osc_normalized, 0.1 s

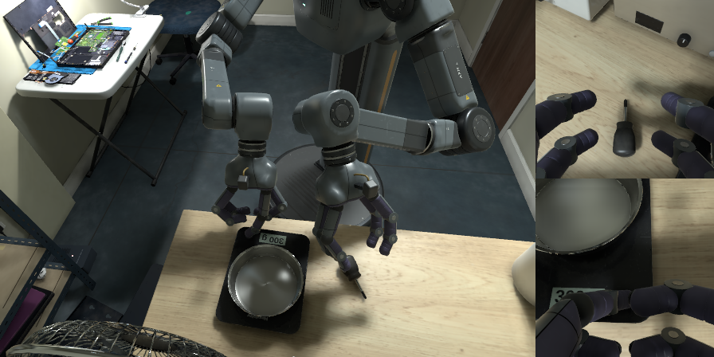R 634 345 916, 39 39 -84, 71 -71 0, 0, tips 0 2 176, 22 14 130, -22 13 130, -22 -14 130. L 515 551 989, 18 60 -78, 96 -28 0, 64, tips 22 45 176, 22 -38 176, -22 -37 176, -22 39 176. Camera 832 707 1586, -37 -53 -77, -79 61 -3

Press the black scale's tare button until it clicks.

[0.000, 0.000, 0.000, 0.000, 0.000, 0.000, 1.00, 0.000, 0.000, 0.000, 0.000, 0.000, 0.000, 0.000, 0.000, 0.000, 0.000, 0.000, 0.000, 0.000, 0.000, 0.000, 0.000, 0.000, 0.000, 0.26, 0.000, 0.000, 0.000, 0.000, 0.023, -0.006, 0.000, 0.030, -0.006, 0.000, -0.019, -0.006]
